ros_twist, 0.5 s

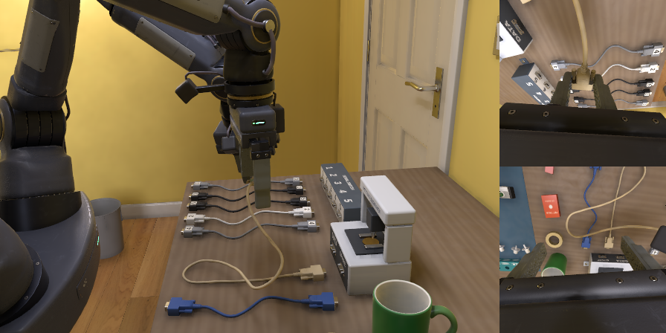R 457 -131 1045, 0 0 -100, 0 100 0, 110. L 495 71 971, 19 27 -94, -87 49 -4, 31. Camera 357 -732 1304, 15 92 -36, 98 -17 -5

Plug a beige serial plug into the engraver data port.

right_twist: {linear: {x: 0.000, y: 0.000, z: 0.000}, angular: {x: 0.00, y: 0.00, z: 0.00}}
right_gripper: {position: 0.110}
left_twist: {linear: {x: 0.067, y: -0.065, z: -0.107}, angular: {x: 0.18, y: -0.19, z: -1.36}}
left_gripper: {position: 0.000}
